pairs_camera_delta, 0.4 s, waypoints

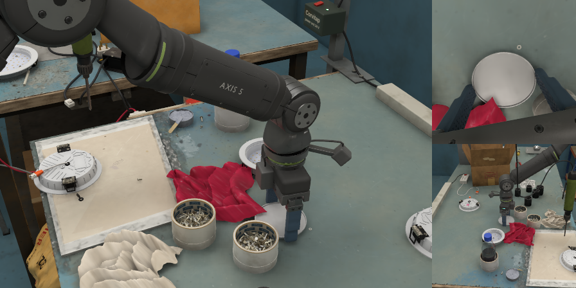R 113 124 913, 1 82 57, 24 55 -80, 89. Camera 640, -1 -82 -57

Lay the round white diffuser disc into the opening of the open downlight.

position x=+34 y=-43 z=-3 rotation rx=+0.4 ry=-2.7 rz=-2.3 grip=-3
